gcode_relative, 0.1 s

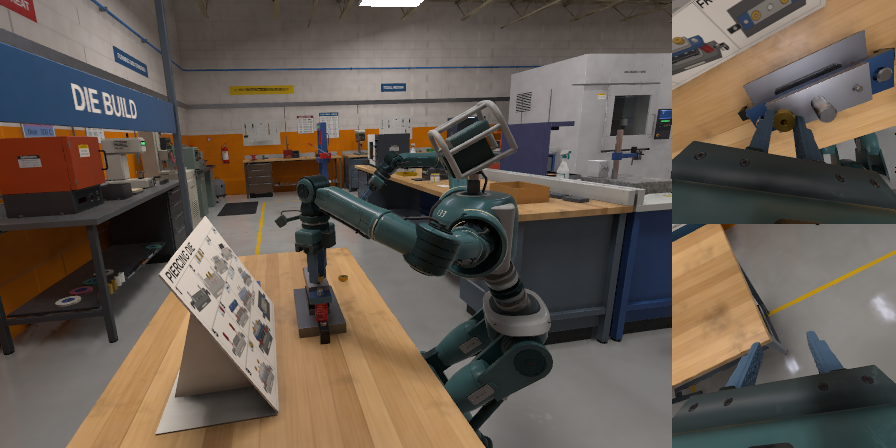R 441 -296 185, 63 11 -77, 18 -98 1, 62. L 406 407 124, 0 0 -100, -20 -98 0, 28. Base. Camera 130 1196 445, 27 -94 -23, -96 -27 -4

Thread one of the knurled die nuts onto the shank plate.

T2 G91 G1 X0.0 Y0.0 Z0.0 A0.0 B0.0 C-11.3 S0.0
